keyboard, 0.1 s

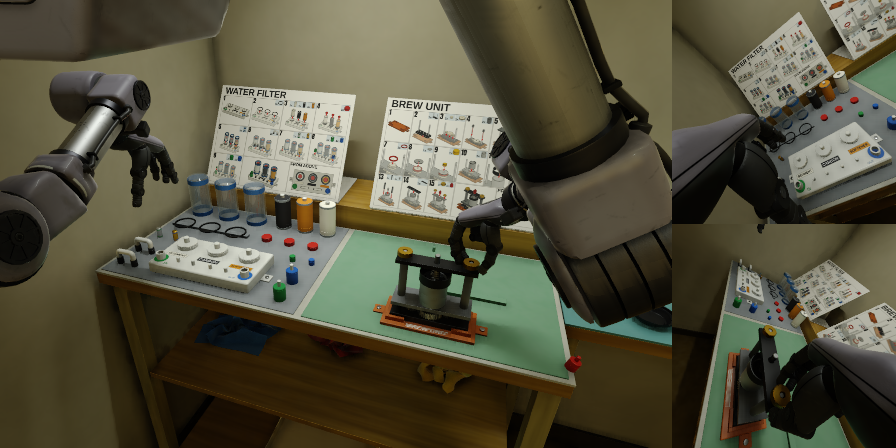R 247 416 646, 2 100 -1, -58 2 81, 30, tips 15 25 124, 22 69 125, 5 70 125, -12 42 61, -27 39 55. L -353 333 774, 0 100 0, -18 0 -98, 96, tips 15 12 123, 26 -105 124, 5 -106 125, -16 -106 122, -40 -102 103. Base. Camera 569, 0 47 88, 100 -1 0

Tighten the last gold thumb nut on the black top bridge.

R> r1 q2
